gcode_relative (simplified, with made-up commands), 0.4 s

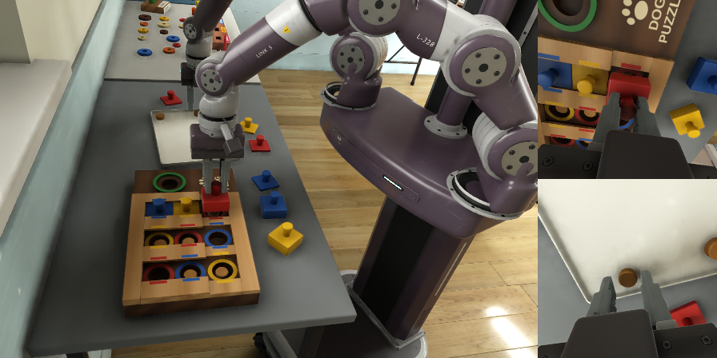R 279 -556 35, 0 1 -100, 95 -32 -1, 33. L 422 -123 103, 2 7 -100, -95 32 1, 20. Base. Camera 701 445 603, -46 -65 -60, -86 50 12

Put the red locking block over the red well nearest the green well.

T2 G91 G1 X-1.2 Y0.2 Z-5.1 A-0.5 B-0.4 C-0.5 S10.3
